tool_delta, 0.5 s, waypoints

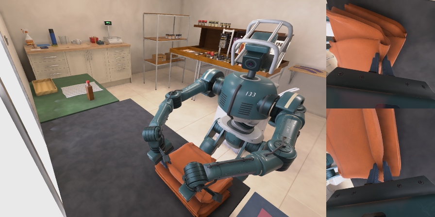R 49 612 519, 36 93 8, -73 33 -60, 14. L 151 610 385, 15 93 34, -73 34 -59, 10. Base. Camera 1487, 2 51 86, 100 -5 0

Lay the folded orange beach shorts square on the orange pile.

R500502501500500500496 L499501500500500500498 B500500500
